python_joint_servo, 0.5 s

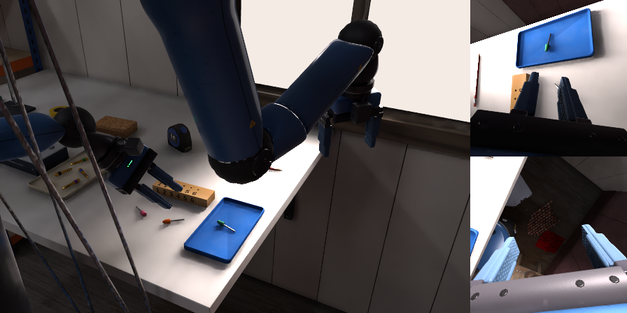R joints 27 12 105 2 -110 120, 472 -405 145, 12 -2 -99, 55 -83 8, 94. L joints -48 -24 115 20 -48 104, 275 -87 72, 26 -67 -69, -81 23 -53, 30. Torso joints 671. Camera -353 -436 569, 82 28 -50, 32 -95 1
right.servo_j([0.469, 0.204, 1.833, 0.038, -1.921, 2.095])
right.gripper.move(0.094)
left.servo_j([-0.842, -0.419, 2.003, 0.347, -0.837, 1.822])
left.gripper.move(0.030)
torso.move(0.671)

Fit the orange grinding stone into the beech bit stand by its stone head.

left.servo_j([-0.866, -0.473, 1.927, 0.362, -0.591, 2.412])
